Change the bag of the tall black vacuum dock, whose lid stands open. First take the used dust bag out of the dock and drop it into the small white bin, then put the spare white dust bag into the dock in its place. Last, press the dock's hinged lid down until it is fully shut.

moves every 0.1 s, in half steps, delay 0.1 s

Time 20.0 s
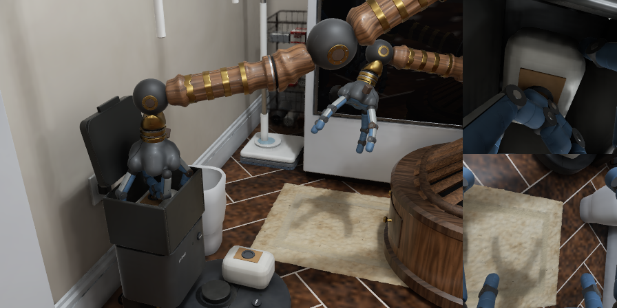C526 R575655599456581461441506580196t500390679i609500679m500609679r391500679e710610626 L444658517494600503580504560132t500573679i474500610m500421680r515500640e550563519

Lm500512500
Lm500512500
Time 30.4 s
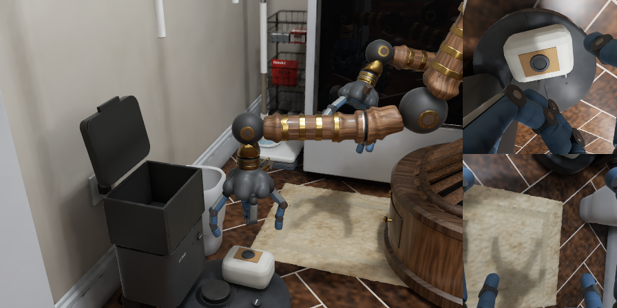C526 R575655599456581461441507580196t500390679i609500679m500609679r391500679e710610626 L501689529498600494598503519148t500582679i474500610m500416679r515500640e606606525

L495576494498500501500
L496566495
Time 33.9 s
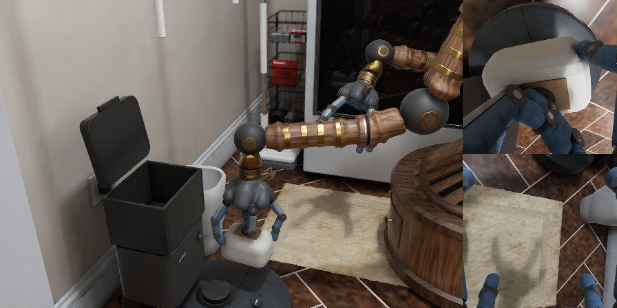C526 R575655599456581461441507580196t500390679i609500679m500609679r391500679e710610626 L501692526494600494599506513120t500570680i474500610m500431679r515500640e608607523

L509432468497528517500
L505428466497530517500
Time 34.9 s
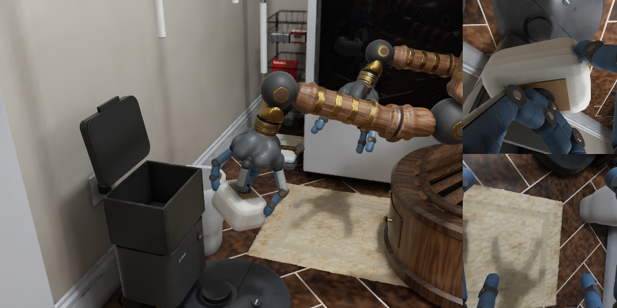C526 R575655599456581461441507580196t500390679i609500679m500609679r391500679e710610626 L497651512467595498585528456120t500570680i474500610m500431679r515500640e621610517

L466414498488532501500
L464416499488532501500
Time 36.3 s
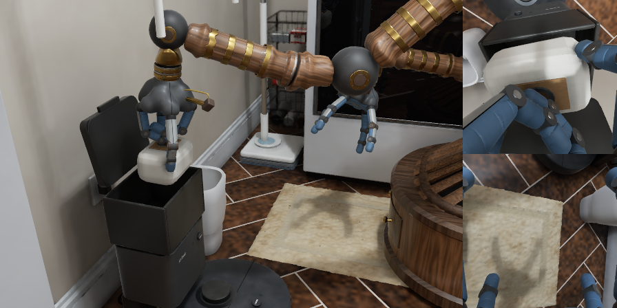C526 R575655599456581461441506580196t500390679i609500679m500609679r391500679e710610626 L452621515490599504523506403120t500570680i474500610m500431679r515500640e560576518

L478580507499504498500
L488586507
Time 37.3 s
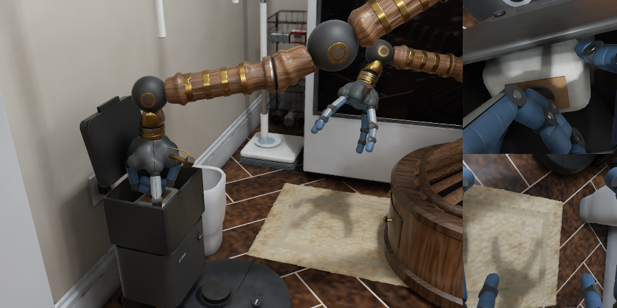C526 R575655599456581461441506580196t500390679i609500679m500609679r391500679e710610626 L444658517494600503518504402120t500570680i474500610m500431679r515500640e550562517

hold
hold
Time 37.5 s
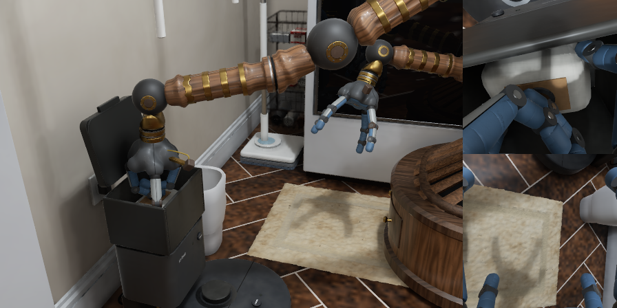C526 R575655599456581461441506580196t500390679i609500679m500609679r391500679e710610626 L444658517494600503518504402120t500570680i474500610m500431679r515500640e550562517

hold
L504498502
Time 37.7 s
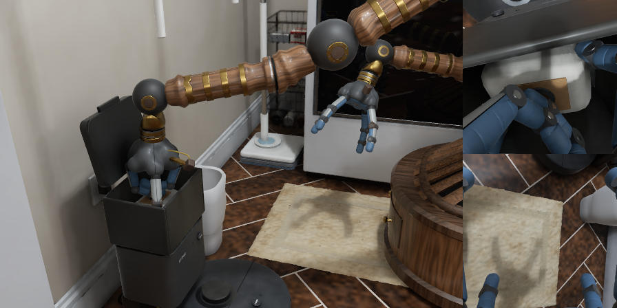C526 R575655599456581461441506580196t500390679i609500679m500609679r391500679e710610626 L444658517493600503518504402120t500570680i474500610m500431679r515500640e550563517

hold
hold
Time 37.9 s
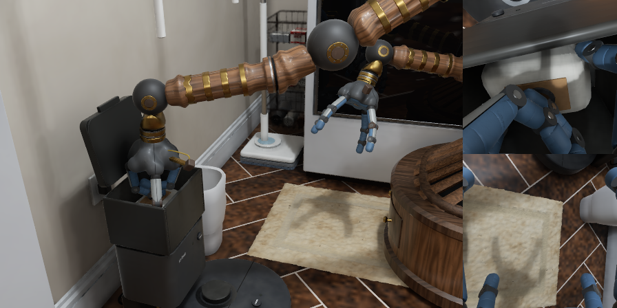C526 R575655599456581461441506580196t500390679i609500679m500609679r391500679e710610626 L444658517493600503518504402120t500570680i474500610m500431679r515500640e550563517

hold
Lt500512499m500488500
hold
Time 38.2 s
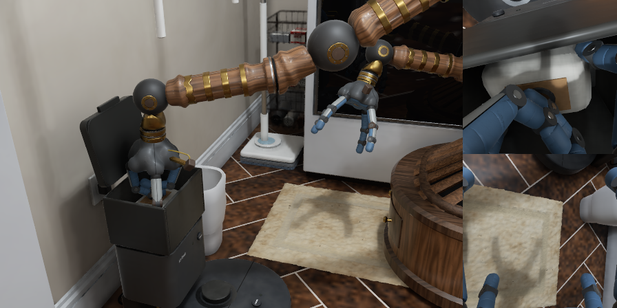C526 R575655599456581461441506580196t500390679i609500679m500609679r391500679e710610626 L444659517493600502518504402120t500570680i474500610m500431679r515500640e550563517

Lm500488499
Lm500493499
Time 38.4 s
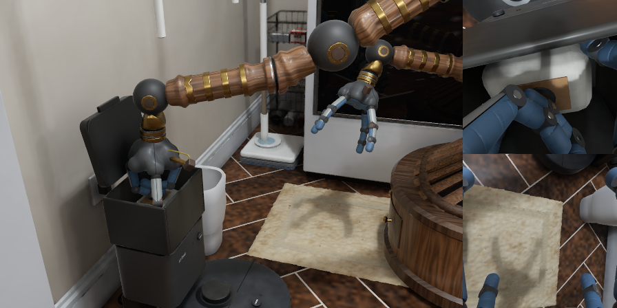C526 R575655599456581461441506580196t500390679i609500679m500609679r391500679e710610626 L444659517493600503518504402138t500580679i474500610m500422680r515500640e550563517

hold
hold
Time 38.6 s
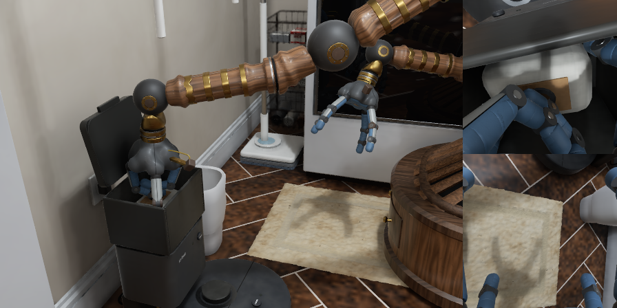C526 R575655599456581461441506580196t500390679i609500679m500609679r391500679e710610626 L444659517493600503518504402146t500582679i474500610m500417679r515500640e550563517

hold
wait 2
L504478499
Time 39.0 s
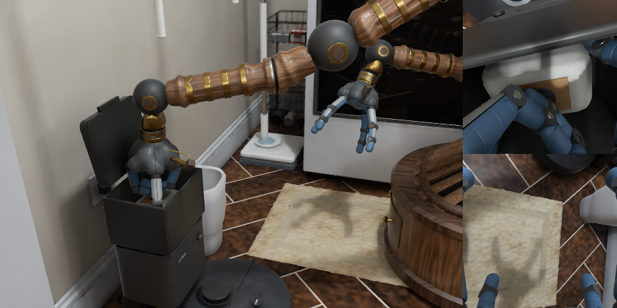C526 R575655599456581461441506580196t500390679i609500679m500609679r391500679e710610626 L444659517493600503518504402148t500582679i474500610m500416679r515500640e550563517

L509458498
L510436497
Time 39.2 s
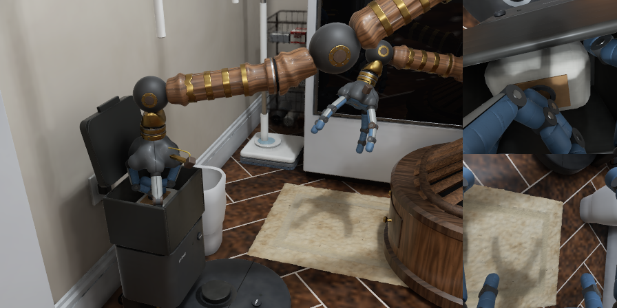C526 R575655599456581461441507580196t500390679i609500679m500609679r391500679e710610626 L445656517493600503518504402148t500582679i474500610m500416679r515500640e551565517

L512422499501498502500
L517416500505492506500
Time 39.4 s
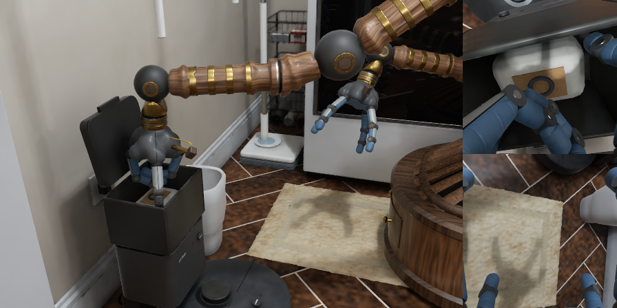C526 R575655599456581461441507580196t500390679i609500679m500609679r391500679e710610626 L446648517493600503519504402148t500582679i474500610m500416679r515500640e554569517

L523420501508484511500
L526428501511480514500
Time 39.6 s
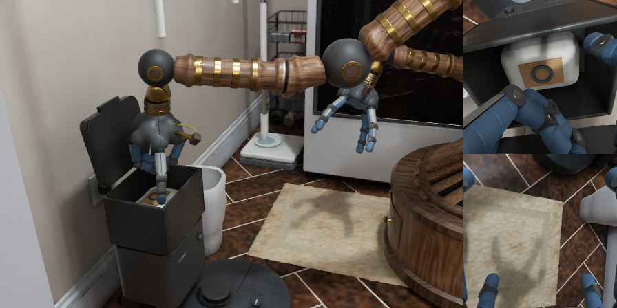C526 R575655599456581461441507580196t500390679i609500679m500609679r391500679e710610626 L448639516489599505523507403148t500582679i474500610m500416679r515500640e558573518

L524434502512478516500
L521438502513476518500
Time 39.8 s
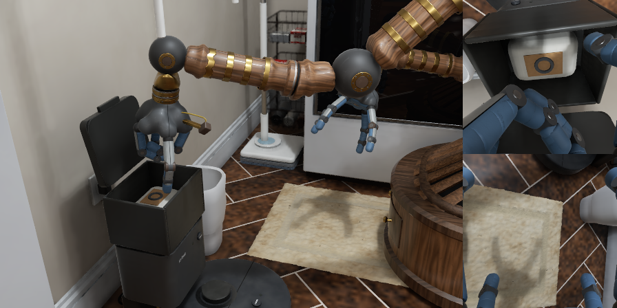C526 R575655599456581461441507580196t500390679i609500679m500609679r391500679e710610626 L450632517482598508530513405148t500582679i474500610m500416679r515500640e564579518

L517440503513476518500
L511442502513476518500e529524516
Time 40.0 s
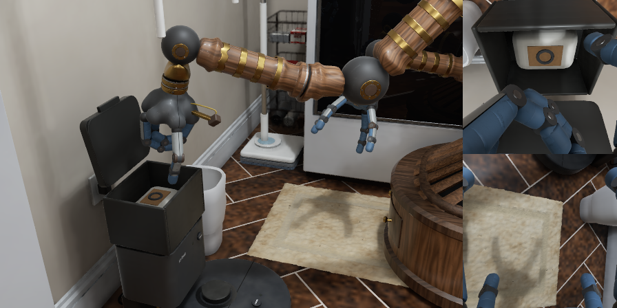C526 R575655599456581461441507580196t500390679i609500679m500609679r391500679e710610626 L452625517474596510537520409148t500582679i474500610m500416679r515500640e569584519

L504442499513478518500
L500444497513478518500
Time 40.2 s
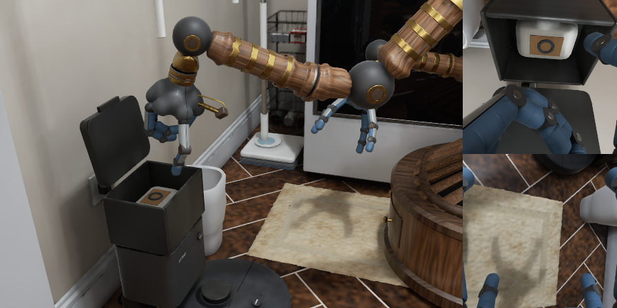C526 R575655599456581461441507580196t500390679i609500679m500609679r391500679e710610626 L453619517467593512544527414148t500582679i474500610m500416679r515500640e573587521

L498446497511476519500
L494448499511476519500
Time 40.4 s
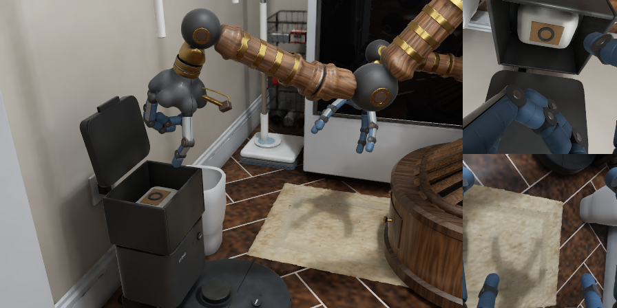C526 R575655599456581461441507580196t500390679i609500679m500609679r391500679e710610626 L452613516459590514549534420148t500582679i474500610m500416679r515500640e575589521

L490448500513478521500
L480448503513478518500
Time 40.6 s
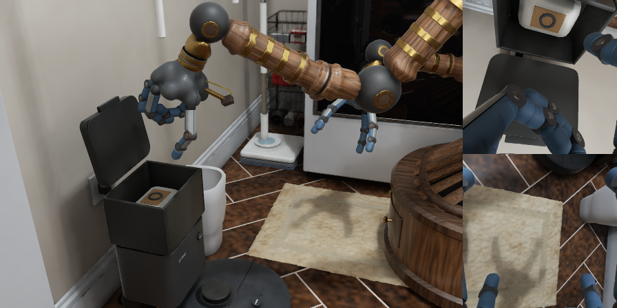C526 R575655599456581461441507580196t500390679i609500679m500609679r391500679e710610626 L451607517451586514553542426148t500582679i474500610m500416679r515500640e577591522

L469454508512478516500
L445466520508484514500
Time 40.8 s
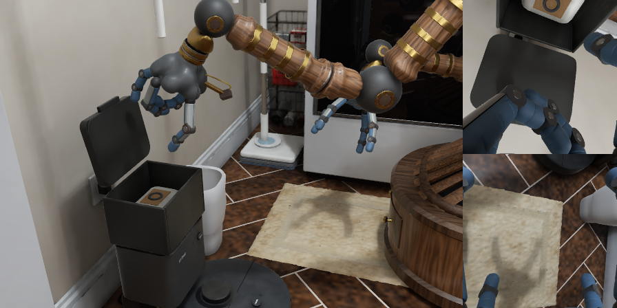C526 R575655599456581461441506580196t500390679i609500679m500609679r391500679e710610626 L448601517445582513557549434148t500582679i474500610m500416679r515500640e578591523

L424480529506490511500
L425498530503494508500
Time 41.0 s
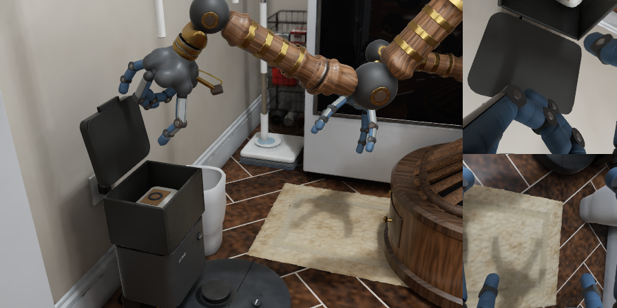C526 R575655599456581461441506580196t500390679i609500679m500609679r391500679e710610626 L440598519440579513558553438148t500582679i474500610m500416679r515500640e576590525

L441518524501496504500
L465540516
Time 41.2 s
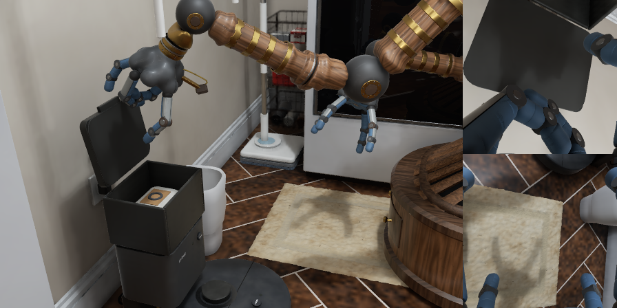C526 R575655599456581461441506580196t500390679i609500679m500609679r391500679e710610626 L432599522439578512558555440148t500582679i474500610m500416679r515500640e571586526

L486556508
L497558502
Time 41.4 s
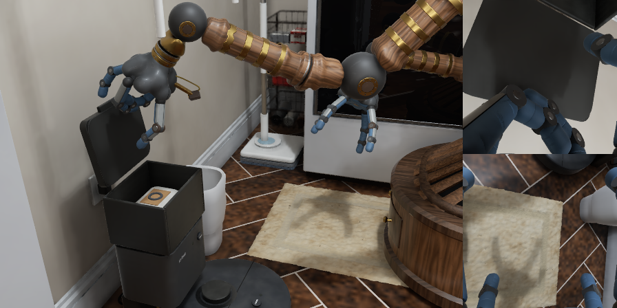C526 R575655599456581461441506580196t500390679i609500679m500609679r391500679e710610626 L429605524439578512558555440148t500582679i474500610m500416679r515500640e569584527

L500548503
L501526502
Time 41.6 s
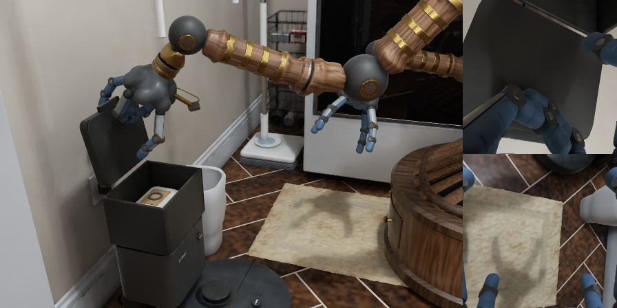C526 R575655599456581461441506580196t500390679i609500679m500609679r391500679e710610626 L428611524439578512558555440148t500582679i474500610m500416679r515500640e571585526

hold
hold
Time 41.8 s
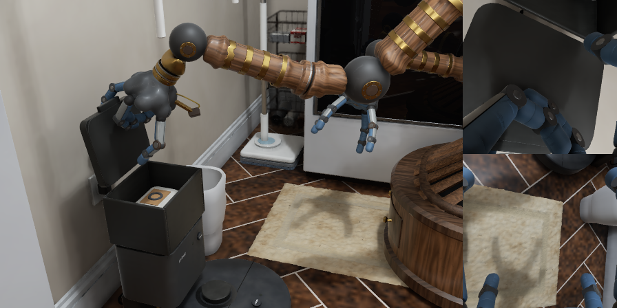C526 R575655599456581461441506580196t500390679i609500679m500609679r391500679e710610626 L428613524438578512558555440148t500582679i474500610m500416679r515500640e572586526

hold
hold
L520498493
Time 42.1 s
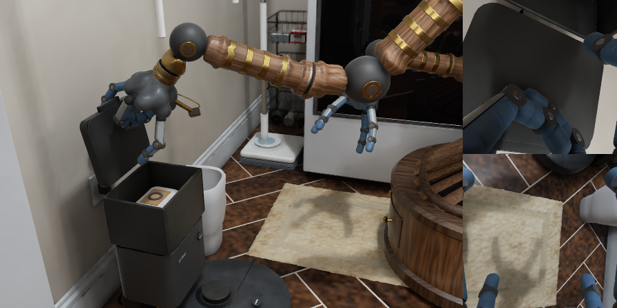C526 R575655599456581461441506580196t500390679i609500679m500609679r391500679e710610626 L428613524438578512558555440148t500582679i474500610m500416679r515500640e572586526

L541498485
L559500479
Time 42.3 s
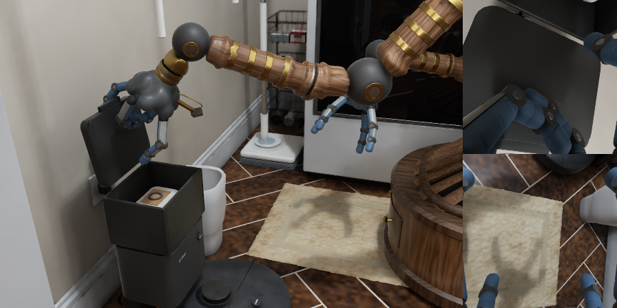C526 R575655599456581461441507580196t500390679i609500679m500609679r391500679e710610626 L431613523438578512558555440149t500582679i474500610m500415678r515500640e573587526

L570500473m500502501
L576504471500500497500m500503501
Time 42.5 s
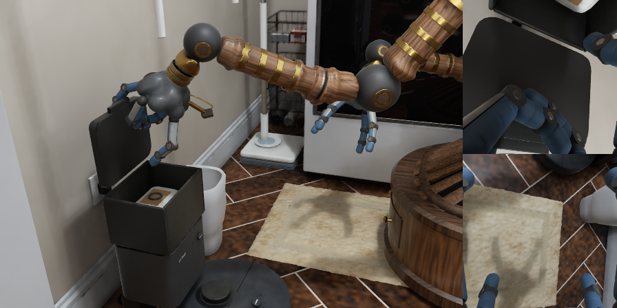C526 R575655599456581461441507580196t500390679i609500679m500609679r391500679e710610626 L438613520438578512558555440149t500582679i474500610m500414678r515500640e578591525

L576508471499500496500m501504501
L574514473497500492500
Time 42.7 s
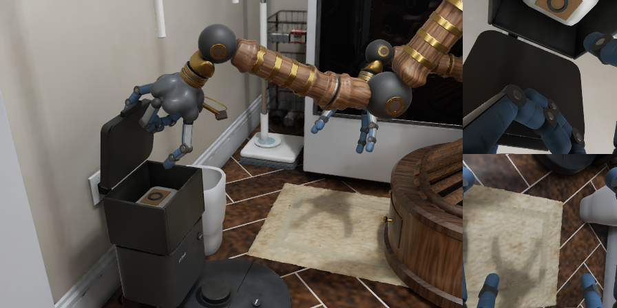C526 R575655599456581461441507580196t500390679i609500679m500609679r391500679e710610626 L446614517439578512559555440148t500582679i474500610m500415679r515500640e584595523

L573520474496500488500
L568526475495498484500m501501500
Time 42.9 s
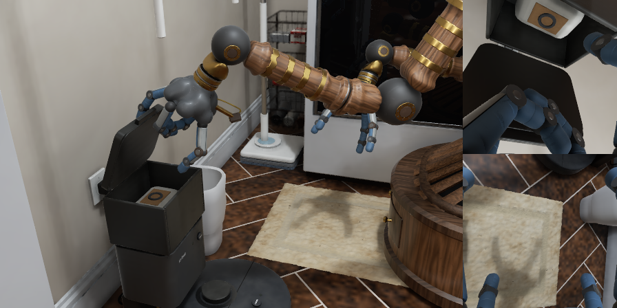C526 R575655599456581461441507580196t500390679i609500679m500609679r391500679e710610626 L455616514441580510560552439146t500582679i474500610m500417679r515500640e590599522

L565532474495498479500m501499499
L562542477495500476500m500498499e513506501
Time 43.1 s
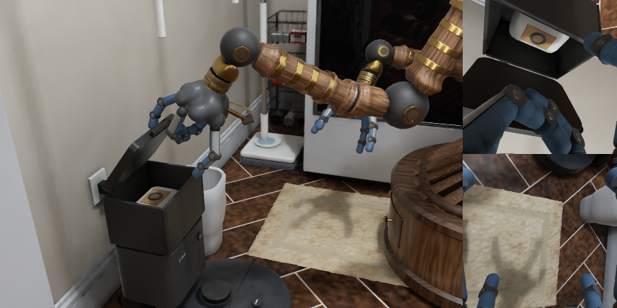C526 R575655599456581461441507580196t500390679i609500679m500609679r391500679e710610626 L462619511447584508564547439147t500582679i474500610m501417679r515500640e593601521

L555548480494500475500m499497499
L545556487493500478500
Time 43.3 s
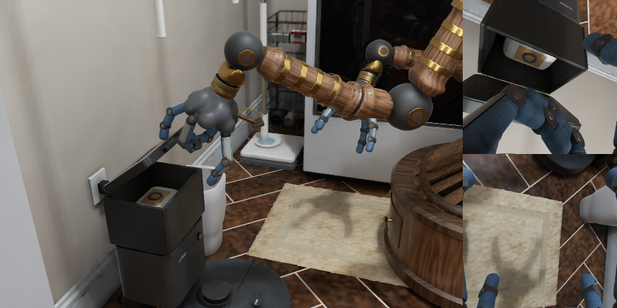C526 R575655599456581461441506580196t500390679i609500679m500609679r391500679e710610626 L469624508454589507568540438148t500582679i474500610m500415679r515500640e595602521

L534558490493500480500
L524552492495500486500m500502500
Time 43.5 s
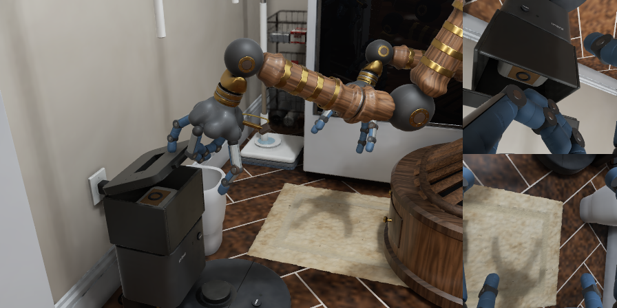C526 R575655599456581461441506580196t500390679i609500679m500609679r391500679e710610626 L474631507461592504571533437150t500582679i474500610m500413678r515500640e597602521

L514542495
L507532500m500502501
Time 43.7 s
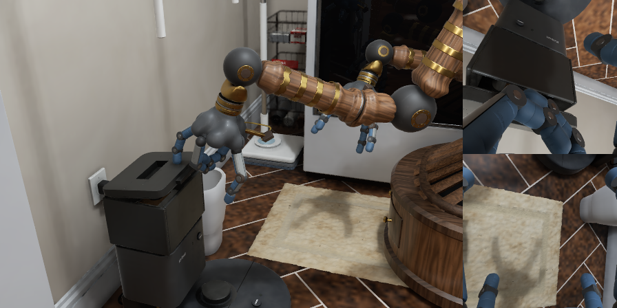C526 R575655599456581461441506580196t500390679i609500679m500609679r391500679e710610626 L476637506465594503572529437149t500582679i474500610m500414678r515500640e598603520

L503522500
L503518500
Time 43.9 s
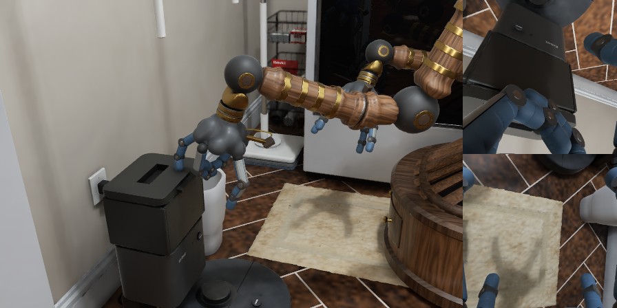C526 R575655599456581461441506580196t500390679i609500679m500609679r391500679e710610626 L476640506465594503572529437149t500582679i474500610m499414678r515500640e599603520

L504520499499500498500
L502520499
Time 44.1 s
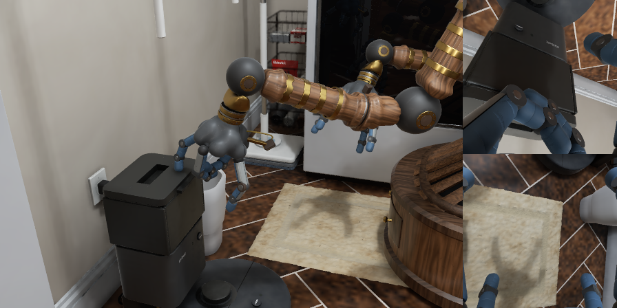C526 R575655599456581461441506580196t500390679i609500679m500609679r391500679e710610626 L477641506464593504572530437151t500582679i474500610m499412678r515500640e600604520

hold
R500500500
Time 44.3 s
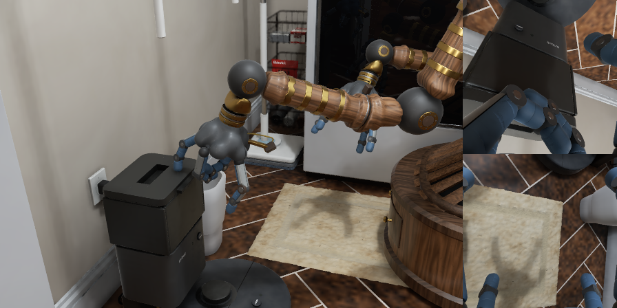C526 R575655599456581461441506580196t500390679i609500679m500609679r391500679e710610626 L476642505463593505571531437154t500582679i474500610m498409678r515500640e601604519

hold
L503508500t500484500i513500527m502528501r488500511
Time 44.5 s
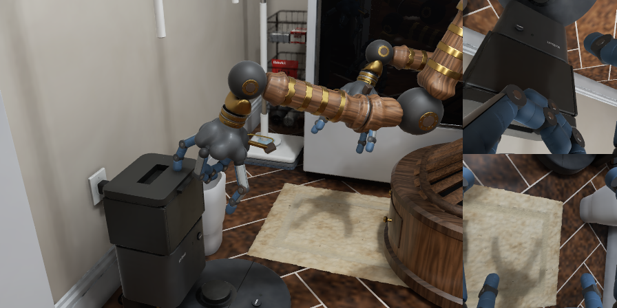C526 R575655599456581461441507580196t500390679i609500679m500609679r391500679e710610626 L476642506463593505571532437155t500582679i474500610m498408677r515500640e601604519

L509492498t500490500i559500562m503527501r437500537
L516472495t500499500i601500566m504524501r422500535
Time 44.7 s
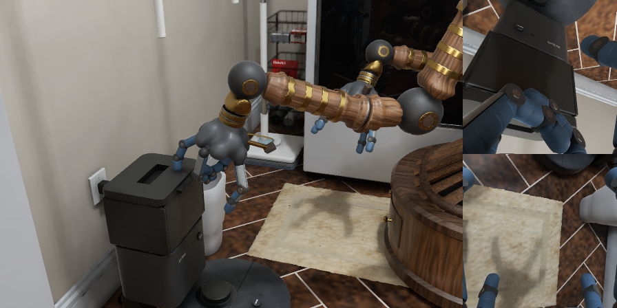C526 R575655599456581461441507580196t500390679i609500679m500609679r391500679e710610626 L476641506463593505571532437143t500573679i477500621m497411678r507500650e601604519

L531448487492498493500t500512500i594500541m504512501r430500520
L544428482t500516500i557500512m501491501r446500505
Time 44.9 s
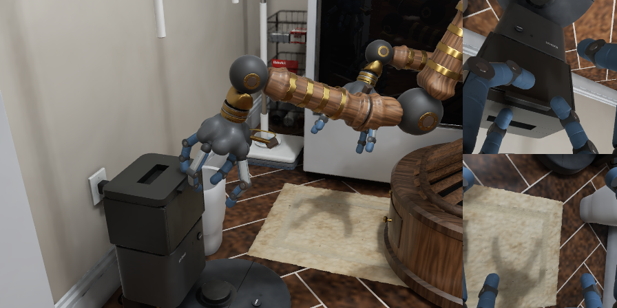C526 R575655599456581461441507580196t500390679i609500679m500609679r391500679e710610626 L479638505465593503572530437127t500575679i543500676m501429679r453500677e601604519

L561428478493500498500t500517500i537500500m499478501r462500501
L567440476492500499500t500515500i527500499m499474500r472500499
